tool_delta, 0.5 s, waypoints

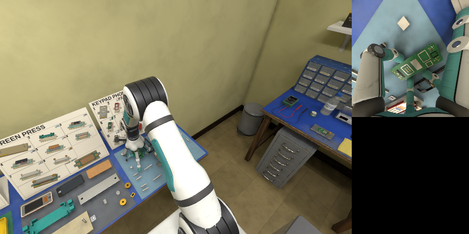R -220 844 584, 0 100 0, 84 0 54, 54, tips 0 -34 136, 113 -37 129, 21 28 137, -21 28 137, -113 -37 129. Base. Camera 850, 0 69 73, 100 0 0

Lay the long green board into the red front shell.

R500500500500500500490t500504497i500500499m496495496r504495496l501500500
